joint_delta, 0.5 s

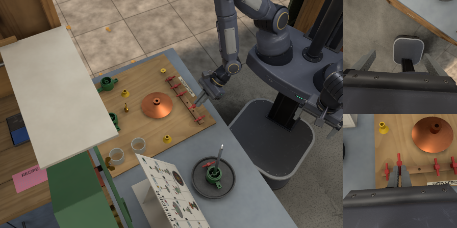R joints 10 40 4 132 38 -45 -33, 456 -267 86, 60 -24 -77, -37 -93 0, 6. L joints -20 15 -3 102 -20 70 24, 413 162 301, 0 0 -100, 0 -100 0, 110. Torso joints 584. Base. Camera 1156 146 1306, -41 -33 -85, -62 78 0

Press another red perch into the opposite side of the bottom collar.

R334599549365756451418494 L500500500502500498501500 T501 B500500500
